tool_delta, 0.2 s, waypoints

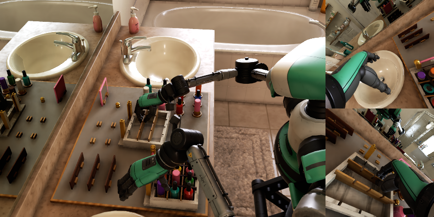R -82 914 1039, -20 98 3, -97 -20 15, 0, tips 15 40 123, 23 52 125, 6 52 125, -10 43 56, -22 42 51. L -52 766 587, 0 100 0, 100 0 5, 96, tips 15 12 123, 21 -106 124, 4 -106 125, -13 -107 122, -28 -104 102. Base. Camera 972, 0 64 77, 100 1 0

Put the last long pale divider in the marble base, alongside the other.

R500501498t505540475i494478488m498477485r500500500l500500500 L500500500 B500500500
